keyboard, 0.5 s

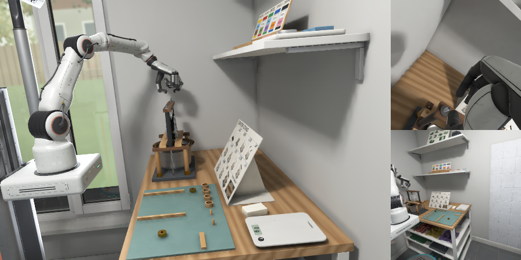R -155 146 1679, 0 100 0, 100 0 1, 17, tips 24 39 155, 24 94 156, 9 62 105, -14 57 94, -30 55 85. Base. Camera 554, -2 21 98, 100 8 0

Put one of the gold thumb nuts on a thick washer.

> z58 thumb 0 -36 22 index 1 41 22 middle -3 33 58
